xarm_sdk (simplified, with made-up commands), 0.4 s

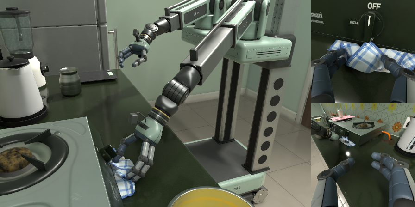R 613 198 186, 62 69 -37, 74 -67 1, 39, tips 0 -29 146, 12 28 146, -12 28 146. L 741 621 22, 69 22 -69, 22 -97 -9, 82, tips 0 50 145, 12 -49 147, -12 -49 146. Camera 861 1181 462, -32 -86 -41, -94 35 0
right.set_servo_cartesian([613.2, 198.3, 186.2, 178.9, -68.0, 49.0])
right.set_gripper_position(264)
right.move_thumb(0.0, -28.7, 145.6)
right.move_index(11.5, 27.6, 146.4)
right.move_middle(-11.5, 27.6, 146.4)
left.set_servo_cartesian([741.4, 620.7, 22.0, -172.7, -45.6, 7.6])
left.set_gripper_position(551)
left.move_thumb(0.0, 50.0, 145.3)
left.move_index(11.5, -49.0, 146.6)
left.move_middle(-11.5, -48.6, 146.5)

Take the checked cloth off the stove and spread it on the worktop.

right.set_servo_cartesian([613.1, 198.0, 186.3, 179.0, -67.9, 48.9])
right.set_gripper_position(268)
right.move_thumb(0.0, -29.0, 146.1)
right.move_index(11.5, 27.9, 146.2)
right.move_middle(-11.5, 27.9, 146.2)
left.set_servo_cartesian([742.2, 620.7, 13.2, -172.6, -45.6, 7.6])
left.set_gripper_position(554)
left.move_thumb(0.0, 49.6, 145.2)
left.move_index(11.5, -49.1, 146.5)
left.move_middle(-11.5, -48.8, 146.1)
